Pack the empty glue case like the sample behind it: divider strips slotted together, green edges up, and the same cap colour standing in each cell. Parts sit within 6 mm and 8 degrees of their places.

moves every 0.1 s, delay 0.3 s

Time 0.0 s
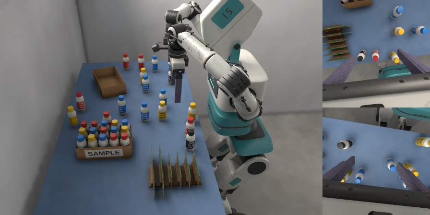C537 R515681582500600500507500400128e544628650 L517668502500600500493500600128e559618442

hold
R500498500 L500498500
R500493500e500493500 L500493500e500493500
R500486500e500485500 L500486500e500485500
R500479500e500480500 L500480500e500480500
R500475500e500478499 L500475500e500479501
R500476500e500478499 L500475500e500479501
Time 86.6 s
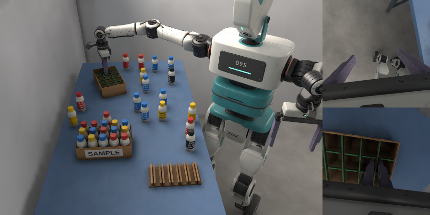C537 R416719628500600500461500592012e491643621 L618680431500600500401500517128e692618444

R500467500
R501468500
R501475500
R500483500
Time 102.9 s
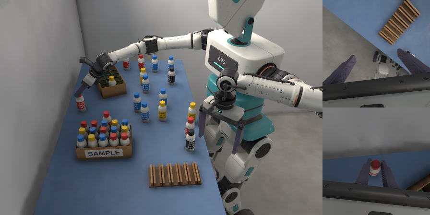C537 R393705553437577512519500598026e487657599 L553680435500600500422500563128e624618410

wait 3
R500492500
R501482501
R503468503
R506459507
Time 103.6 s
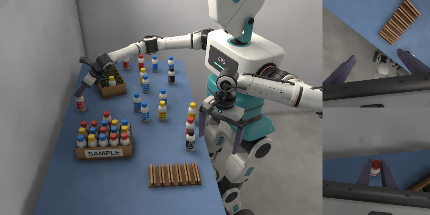C537 R393704553437577512519500598026e487657599 L553680435500600500422500563128e624618410

R511456514
R516458521
R522465528
R526471533
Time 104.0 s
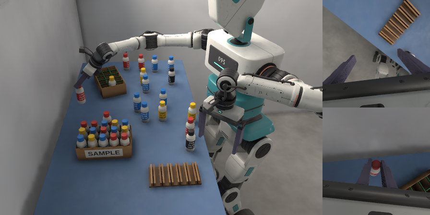C537 R395690555437577512519500598026e486652601 L553680435500600500422500563128e624618410

R528479536
R530485537
R530491537
R527495535
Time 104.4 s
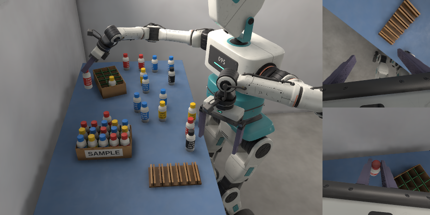C537 R405675568437576512519500598026e489647615 L553680435500600500422500563128e624618410

R521498527
R515500518
R508501509
hold
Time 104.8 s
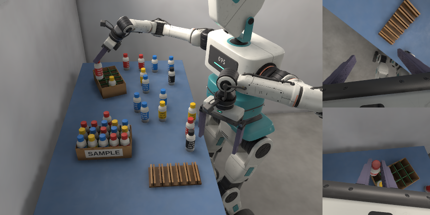C537 R417671584437576512519500598026e498646632 L553680435500600500422500563128e624618410

R500500500
hold
R500500500
R500507500e502498504
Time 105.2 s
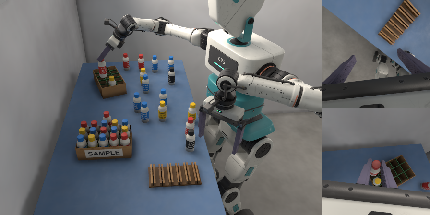C537 R420671587437577512519500598026e501646637 L553680435500600500422500563128e624618410

R500516500
R500524500
R500529500
R500525500
R500519500
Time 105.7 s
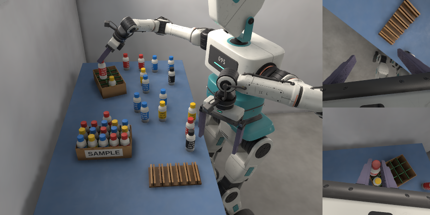C537 R420675587437577512519500598026e502646638 L553680435500600500422500563128e624617410

R500514500
R500513500
R500518500
R501525500
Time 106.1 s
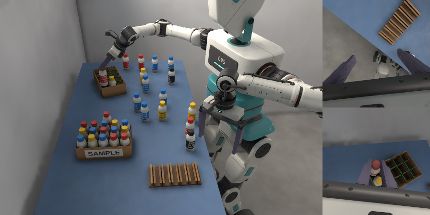C537 R420686587437577512519500598026e503649640 L553680435500600500422500563128e624617410

R501527500
R500526500
R500519500
R500512500500500500510
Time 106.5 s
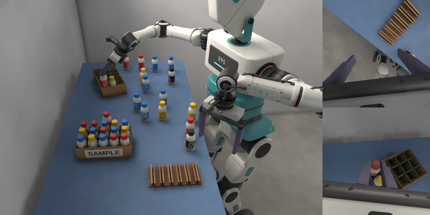C537 R420694587437577512519500598026e504651641 L553680435500600500422500563128e624617410

R500506500500500500507
hold
hold
hold
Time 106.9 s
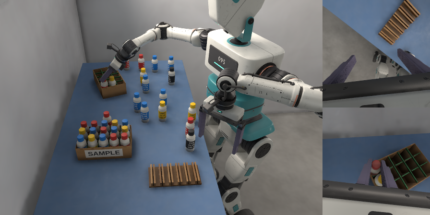C537 R420703587437577512519500598026e504654641 L553680435500600500422500563128e624617410

hold
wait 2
R500492500
R501483499500500500513
R503478489500498498500
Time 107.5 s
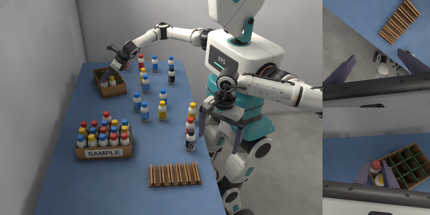C537 R420703587437577512519500598033e504654641 L553680435500600500422500563128e624617410

R504478477500496496500
R507487463500493495500
R510497453500491494500e482498474
R510500449501490493500e480498468
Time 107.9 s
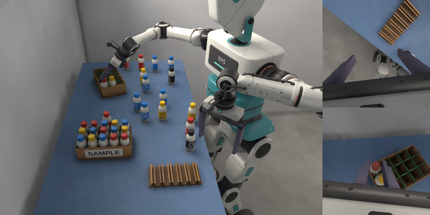C537 R420697585438577511518500598033e503653640 L553680435500600500422500563128e624617410

R510501448501490492500e481498466
R511501448500490492500
R511500449500490493500
R512501449500490493500
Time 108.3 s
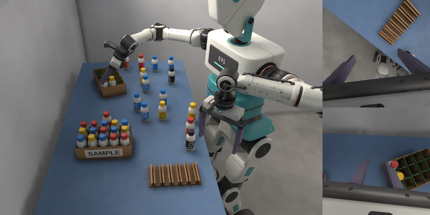C537 R424694566444583505505498600046e496652629 L553680435500600500422500563128e624617410

R511501449500490493500
R511500449500490493500
R511500450500490493500
R511500452500491493500
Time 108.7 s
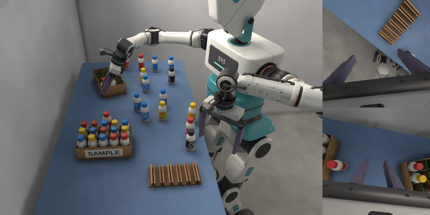C537 R429695543454589497489497599046e489651612 L553680435500600500422500563128e624617410

R510500456500492494500
R508500466500493496500
R505500478500495497500
R502500489
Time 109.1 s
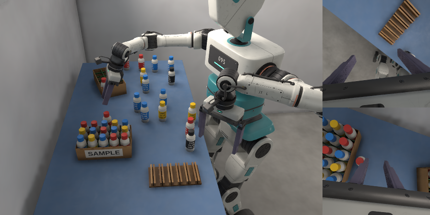C537 R434695521466594492475499597046e486650594 L553680435500600500422500563128e624617410

hold
hold
hold
R500506500
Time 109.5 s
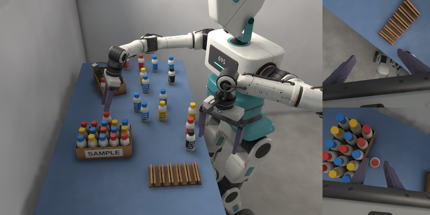C537 R436695510471595490468500595046e486649583 L553680435500600500422500563128e624617410

R499512499
R499517500
R500520500
R500519500
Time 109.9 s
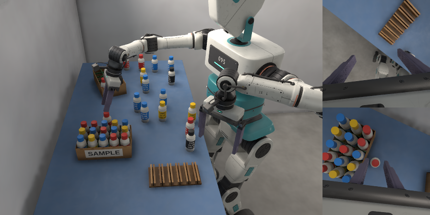C537 R436696510471595490468500595046e486649584 L553680435500600500422500563128e624617410

R500514500
R500508500
R500502500
hold
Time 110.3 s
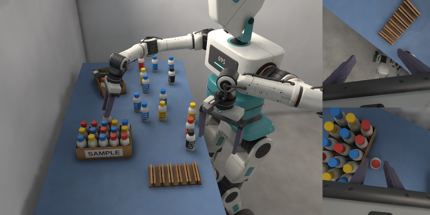C537 R436704510471595490468500595046e486653584 L553680435500600500422500563128e624617410

R500499500500500500460
R500500500500500500460
R500500500500500500460
hold
R500500500500500500460
hold
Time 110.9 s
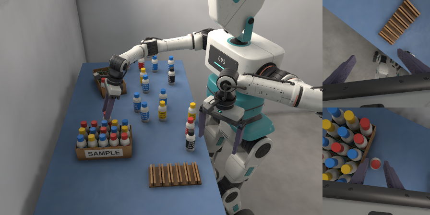C537 R436706510471595490468500595046e486654585 L553680435500600500422500563128e624617410

hold
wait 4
R500491500
R500481501
R499469505
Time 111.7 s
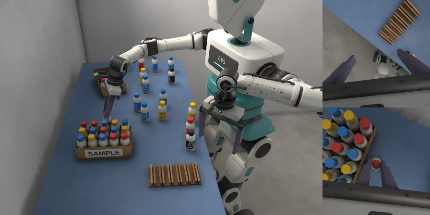C537 R436706510471595490468500595026e486654585 L553680435500600500422500563128e624617410

R497461511
R495458520
R494460528
R492466535
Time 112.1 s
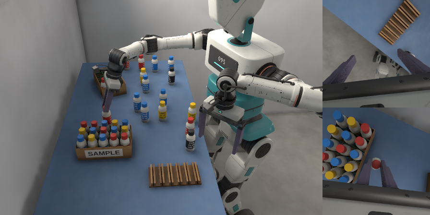C537 R436696512471595490468500595026e486650585 L553680435500600500422500563128e624617410

R491472540
R490479544
R489484547
R489489548
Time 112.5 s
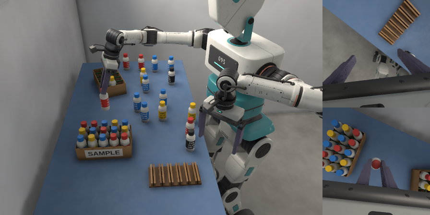C537 R433679525471595490468500595026e486643592 L553680435500600500422500563128e624617410

R489493549
R489496549
R489498549
R489499549
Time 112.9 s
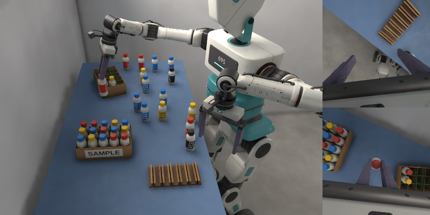C537 R428673546471595490468500595026e487641606 L553680435500600500422500563128e624617410

R489499550
R489500550
R489500549
R489500546
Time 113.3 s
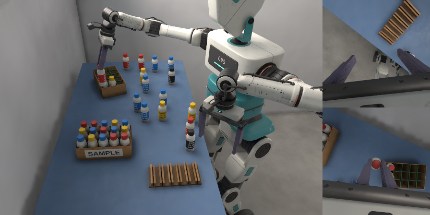C537 R423672568471595490467500595026e491641619 L553680435500600500422500563128e624617410

R490499542
R492499533
R495499522
R498499511
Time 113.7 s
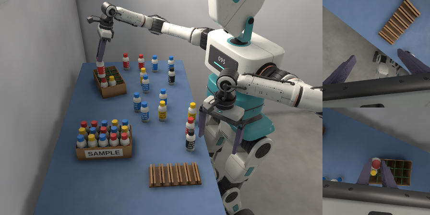C537 R418672589471595490467500595026e495642629 L553680435500600500422500563128e624617410

hold
R500500500
hold
hold
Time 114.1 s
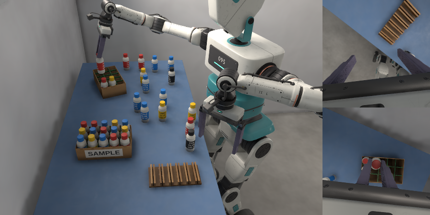C537 R416672597471595490468500595026e497641632 L553680435500600500422500563128e624617410

hold
R500507500
R500516500
R500525500
R500528500
R500525500
